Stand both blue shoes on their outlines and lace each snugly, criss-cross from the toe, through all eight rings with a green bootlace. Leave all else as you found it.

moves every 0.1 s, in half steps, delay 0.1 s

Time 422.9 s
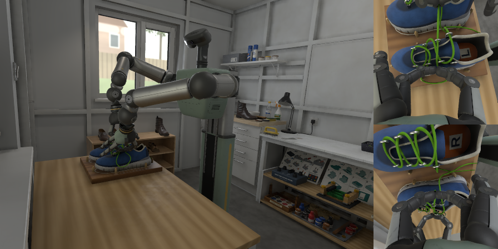C510 R417568534513599501588488546000t500492630i523578645m500506632r477580644e407461600 L428577503478581554594502535000t500508629i523404635m500494631r477402633e514496445

R491478528502500502500t500509493i500502499m500485489r500499500
R495490515t500503496i500511494m500494494r500509495
R501496504t500495498i500514492m500505497r500514492
R502494500t500491499i500519489m500510499r500518489
R505496495t500491500i500516489m500511500r500515489
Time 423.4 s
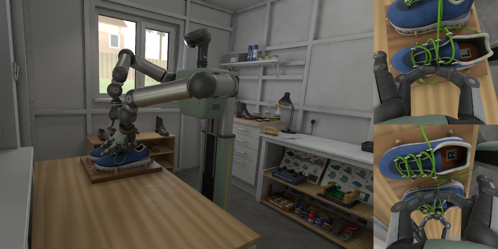C510 R416566537513599502588488546002t500489628i523590638m500509630r477591638e407458603 L427578504478581554594502535000t500508629i523404634m500494631r477402633e514496445

R509504484i500512491m500508501r500512491
R513516473497498494500t500497500m500503500
R514530467495494483500
R513534471494490477500
R510530478492492479500
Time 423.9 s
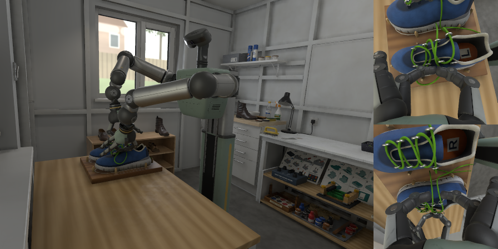C510 R419571530523597500584480550015t500483629i523602630m500516631r477603629e406464598 L427577504478581554594502535000t500508629i523404634m500494631r477402633e514496446

R506516489494496487500
R504506499
hold
R502498502 Lt500499499
hold
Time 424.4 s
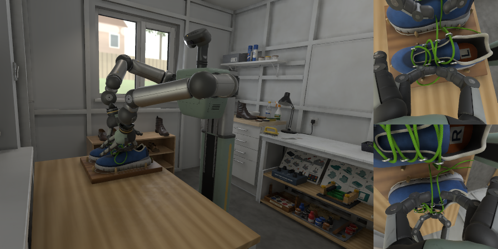C510 R420574528529596498582476552015t500483629i523602629m500516631r477603629e404468598 L428577504478581554594502535000t500508629i523404634m500494631r477402633e514496445

hold
Lt500498499
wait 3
R505500493498494502500
R507504482497488505500
R511506472495480505500
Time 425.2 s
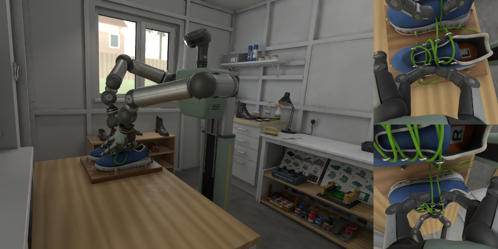C510 R420574527528596498581477555015t500483629i523602629m500516631r477603629e405467596 L427577504478581554594502535000t500509629i523404634m500494631r477402633e514496445

R512510467493478505500t500502500m500498500
R512514476495486505500t500503500i500499500m500497499
R508518490496494503500t500502500i500501500m500499500
Rm500499500
hold
